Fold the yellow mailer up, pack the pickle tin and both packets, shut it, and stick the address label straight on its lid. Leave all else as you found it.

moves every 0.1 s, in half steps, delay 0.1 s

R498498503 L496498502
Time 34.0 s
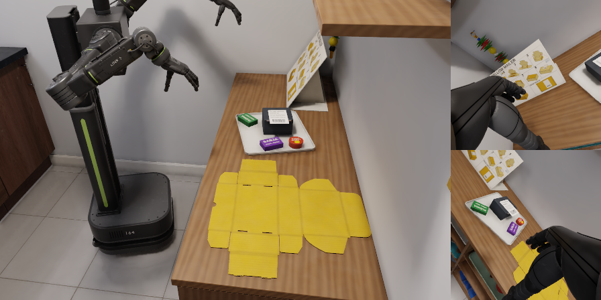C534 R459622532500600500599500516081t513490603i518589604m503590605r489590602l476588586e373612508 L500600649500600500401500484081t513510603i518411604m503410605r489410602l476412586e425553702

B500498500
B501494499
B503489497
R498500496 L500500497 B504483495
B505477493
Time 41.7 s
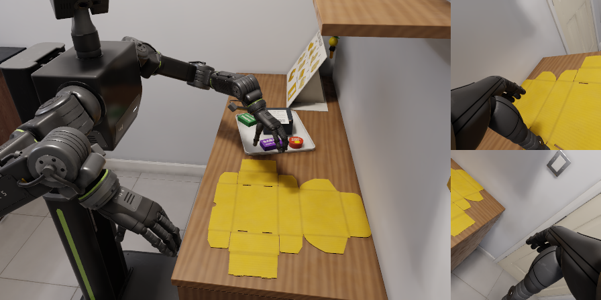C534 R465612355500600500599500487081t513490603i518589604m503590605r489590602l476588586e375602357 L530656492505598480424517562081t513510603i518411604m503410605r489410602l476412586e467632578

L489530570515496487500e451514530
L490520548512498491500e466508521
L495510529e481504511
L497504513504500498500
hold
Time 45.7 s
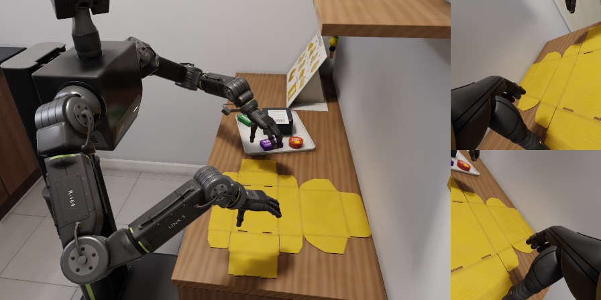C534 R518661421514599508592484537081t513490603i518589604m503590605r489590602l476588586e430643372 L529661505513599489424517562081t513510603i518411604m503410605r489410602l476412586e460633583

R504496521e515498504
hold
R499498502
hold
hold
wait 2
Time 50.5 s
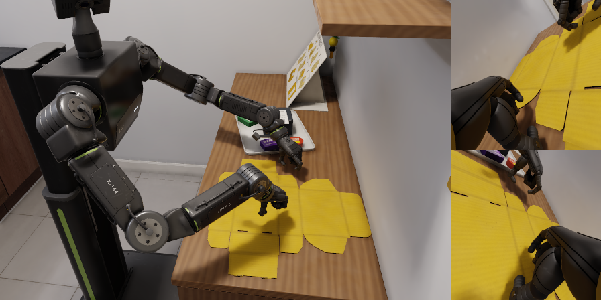C534 R531687450501600500577500564026t513512591i513565592m505536562r492534556l482533550e451648394 L553687502513598485436519574028t513489590i513433591m505464562r492466556l482467550e471640565

hold
hold
hold
L497498498
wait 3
R502522497 L506510499500502500500
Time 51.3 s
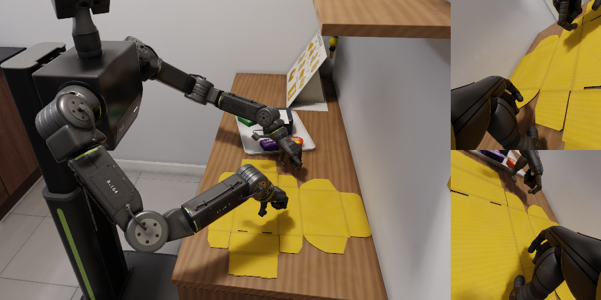C534 R531687450501600500577500564026t513512591i513565592m505536562r492534556l482533550e451648394 L553687502513598486436519574028t513489590i513432591m505464562r492466556l482467550e471640565

R506544495500502500500 L511518499
R505556496 L511518499
R502550497
R498530499 L500502500
R498514499
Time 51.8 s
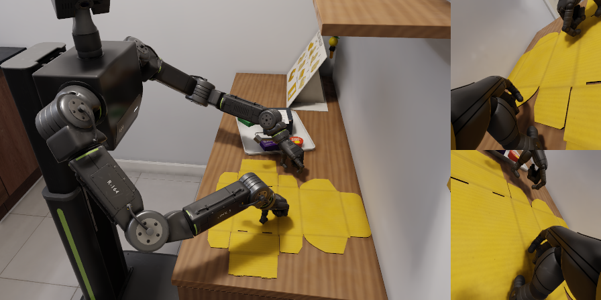C534 R532696449501600500577500563026t513512591i513565591m505536562r492534556l482533550e450650397 L555690502513598485437519575028t513489590i513432591m505464562r492466556l482467550e472640563

Rt500501500
hold
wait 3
R497508500
R497514500
R497520500i500501501
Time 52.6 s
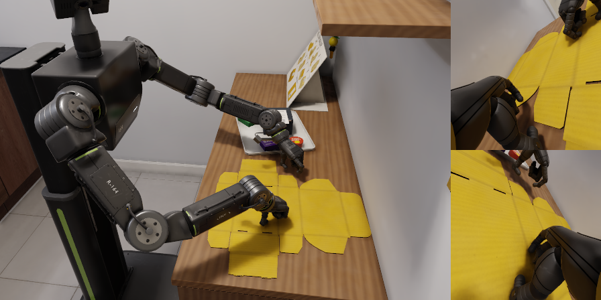C534 R532696449501600500578499563025t513513590i513565591m505536562r492534556l482533550e450650397 L555690502513598485437519575028t513489590i513432591m505464562r492466556l482467550e472640562

R497524500
R498528499
R498530499t501500501
Rt501499501i500500502
R498532499
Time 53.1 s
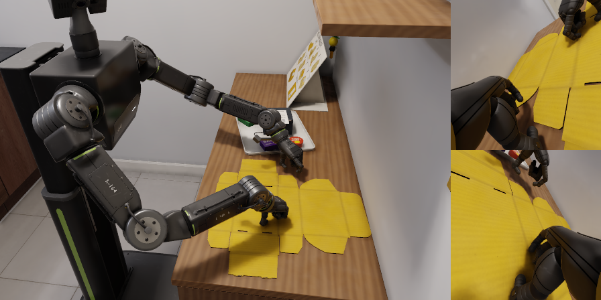C534 R532696449502600499578499563025t513514590i513566590m505536562r492534556l482533550e450650397 L554690502513598485437520575028t513489590i513432591m505464562r492466556l482467550e472640562

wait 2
L507518498
Ri500500503 L508534496
L508538493
Rt501498502 L506530492
L503518487
